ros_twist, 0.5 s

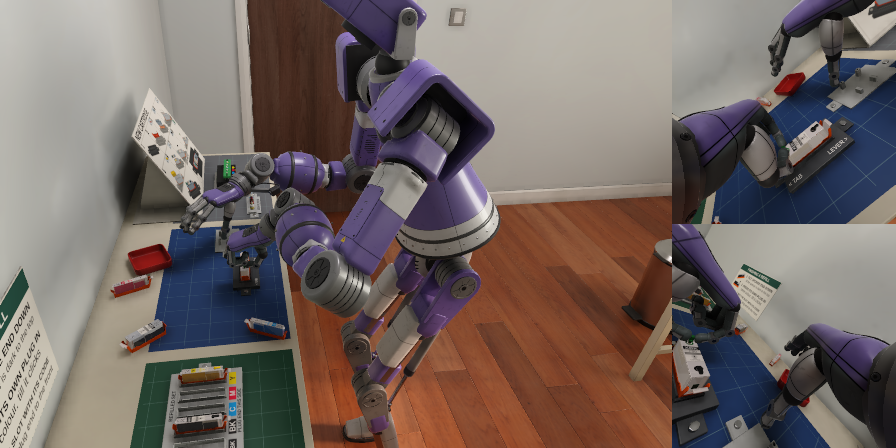R 470 -99 78, 42 35 -84, 64 54 55, 96, tips 15 -12 123, 21 106 124, 4 106 125, -13 107 122. L 388 13 41, 11 -2 -99, -98 16 -12, 0, tips 17 -36 106, 19 -54 108, 7 -44 69, -10 -41 62. Base. Camera 360 1001 773, -16 -84 -52, -98 17 4

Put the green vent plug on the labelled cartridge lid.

right_twist: {linear: {x: 0.000, y: 0.000, z: 0.000}, angular: {x: 0.00, y: 0.00, z: 0.00}}
right_gripper: {position: 0.096}
right_thumb: {thumb_x: 0.000, thumb_y: 0.000, thumb_z: 0.000}
right_index: {index_x: 0.000, index_y: 0.000, index_z: 0.000}
right_middle: {middle_x: 0.000, middle_y: 0.000, middle_z: 0.000}
right_ring: {ring_x: 0.000, ring_y: 0.000, ring_z: 0.000}
left_twist: {linear: {x: 0.000, y: 0.000, z: -0.002}, angular: {x: 0.00, y: 0.00, z: 0.00}}
left_gripper: {position: 0.000}
left_thumb: {thumb_x: 0.000, thumb_y: 0.000, thumb_z: 0.000}
left_index: {index_x: 0.000, index_y: 0.000, index_z: 0.000}
left_middle: {middle_x: 0.000, middle_y: 0.000, middle_z: 0.000}
left_ring: {ring_x: 0.000, ring_y: 0.000, ring_z: 0.000}
cmd_vel: {linear: {x: 0.000, y: 0.000}, angular: {z: 0.000}}
